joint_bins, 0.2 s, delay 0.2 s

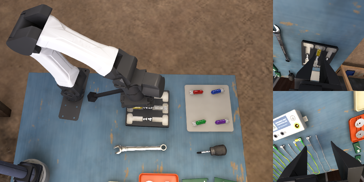R joints 0 26 75 81 90 1, 397 -296 115, -2 0 -100, 1 100 0, 75. L joints 7 -15 133 50 92 13, 262 272 51, 21 2 -98, -11 99 -1, 19. Camera 346 -56 989, -7 37 -93, 99 16 -1

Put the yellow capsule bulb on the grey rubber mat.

128 128 128 128 128 128 255 128 129 132 123 130 128 65
